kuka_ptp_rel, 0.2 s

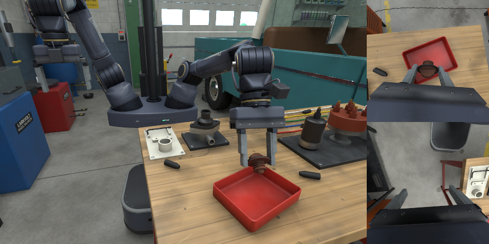R joints -19 14 -13 88 -17 80 0, 446 -242 1037, 0 0 -100, -16 99 0, 110. L joints 21 61 55 49 108 -68 17, 732 256 923, 42 -2 -91, -3 -100 0, 53. Torso joints 447. Base. Camera 1081 47 1187, -91 10 -41, 11 99 0

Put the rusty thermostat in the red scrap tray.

L: PTP_REL {A1 -4.06, A2 2.76, A3 -1.52, A4 -6.70, A5 -1.07, A6 -1.40, A7 1.78}
L: GRIP(42.7)
